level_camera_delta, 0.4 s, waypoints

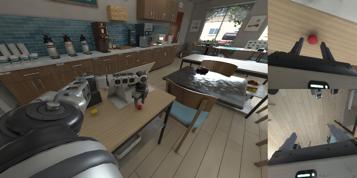R 373 35 -97, 0 100 0, -67 0 74, 110. L 42 431 480, 0 100 0, 73 0 68, 56. Base. Head 48 32. Camera 480, 0 54 84, 100 0 0

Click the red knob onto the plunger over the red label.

R500500500 L500530502 E499500
